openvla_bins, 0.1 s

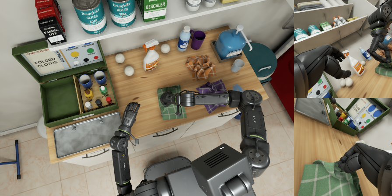R 98 32 1179, -8 33 94, -89 -45 8, 0, tips 12 31 103, 17 37 103, 5 40 106, -11 38 103, -23 40 92. L -52 58 1058, 29 -50 82, -21 80 56, 38, tips 13 -14 104, 18 -65 105, 3 -65 105, -11 -65 102, -24 -66 92. Base. Camera 2077, 1 -37 -93

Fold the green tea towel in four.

133 130 127 130 120 121 0 128 128 128 128 128 128 128 128 128 128 128 128 128 128 128 128 128 128 128 128 128 122 128 128 128 128 128 128 128 128 128 128 128 128 128 128 128 128 128 128
